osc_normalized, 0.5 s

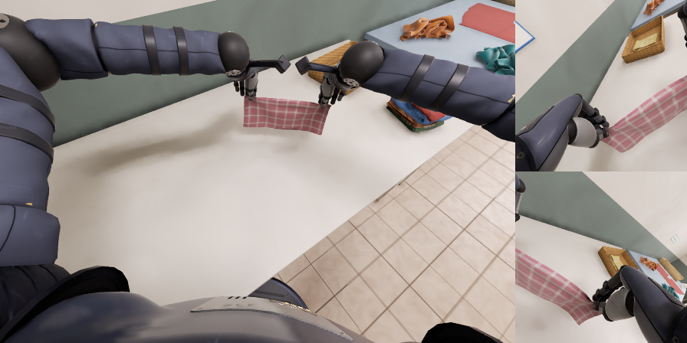R 649 -110 175, 14 1 -99, 99 0 14, 0, tips 15 37 125, 22 48 125, 6 48 125, -13 47 122, -27 49 109. L 651 103 174, 14 1 -99, -99 1 -14, 0, tips 14 -39 125, 22 -52 126, 2 -51 125, -13 -47 122, -27 -49 110. Base. Head 8 56. Camera 121 9 555, 55 8 -83, 14 -99 0

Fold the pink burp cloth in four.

[0.000, 0.009, 0.004, 0.000, 0.000, 0.000, 1.00, 0.000, 0.000, 0.000, 0.000, 0.000, 0.000, 0.000, 0.000, 0.000, 0.000, 0.000, 0.000, 0.000, 0.000, 0.000, -0.006, 0.007, 0.000, 0.000, 0.000, 0.000, 1.00, 0.000, 0.000, 0.000, 0.000, 0.000, 0.000, 0.000, 0.000, 0.000, 0.000, 0.000, 0.000, 0.000, 0.000, 0.000, 0.000, 0.000, -0.037, 0.000, 0.000]
